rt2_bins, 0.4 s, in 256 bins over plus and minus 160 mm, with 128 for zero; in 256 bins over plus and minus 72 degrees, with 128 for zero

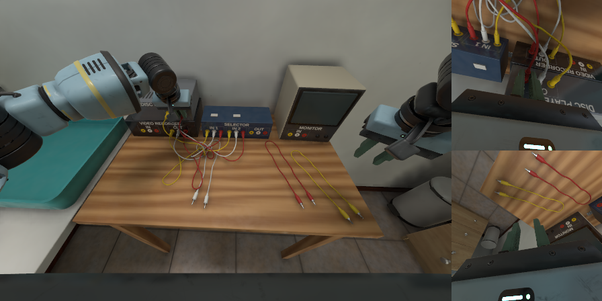R 426 -341 205, 19 -14 -97, 58 81 0, 29. L 685 169 138, 44 -1 -90, 1 100 0, 10. Base. Head 0 49. Camera 199 0 482, 66 0 -75, 0 -100 0

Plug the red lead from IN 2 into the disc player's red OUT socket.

0 128 128 128 128 128 128 189 131 128 128 128 132 128 255 128 128 128 128 128
